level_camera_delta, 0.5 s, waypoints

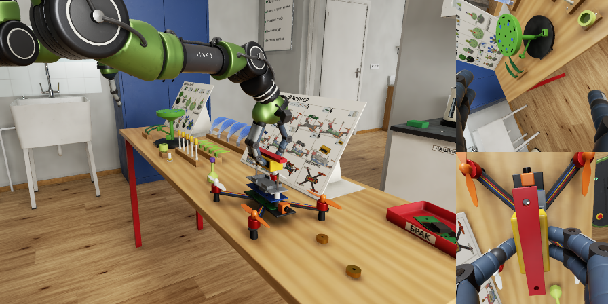R 100 221 726, 0 100 1, -91 0 -42, 31, tips 0 -24 145, 12 24 146, -12 24 146. L -389 83 1196, 21 70 68, -21 72 -66, 126, tips 0 75 145, 12 -74 147, -12 -74 147. Base. Camera 1148, 0 27 96, 100 1 0

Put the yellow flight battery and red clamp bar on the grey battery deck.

R496531508500501501485t500515495i500486496m500487496 L500500500500500500500 B500500500
